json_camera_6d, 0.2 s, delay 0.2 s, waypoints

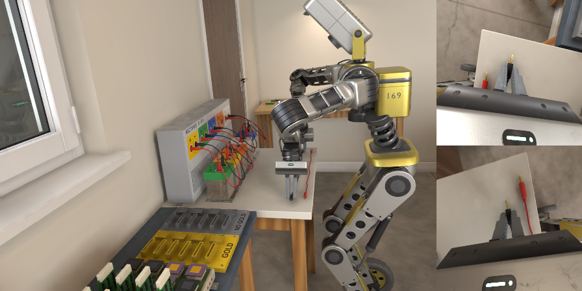R 412 21 1691, 22 73 64, 95 -1 -32, 11. L 263 177 1243, -3 99 -12, -95 1 32, 11. Base. Camera 579, -11 -95 -29
{"right": {"position": [0.412, 0.021, 1.691], "rotation": [0.223, -0.679, 0.700, 0.949, -0.013, -0.316], "gripper": 0.011}, "left": {"position": [0.263, 0.177, 1.243], "rotation": [-0.323, -0.123, -0.938, -0.946, 0.011, 0.324], "gripper": 0.011}, "base": [0.000, 0.000, 0.000]}

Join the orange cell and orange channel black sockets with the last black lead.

{"right": {"position": [0.392, -0.021, 1.680], "rotation": [0.220, -0.682, 0.698, 0.947, -0.021, -0.319], "gripper": 0.000}, "left": {"position": [0.250, 0.141, 1.247], "rotation": [-0.323, -0.123, -0.938, -0.946, 0.011, 0.324], "gripper": 0.000}, "base": [0.000, 0.000, 0.000]}
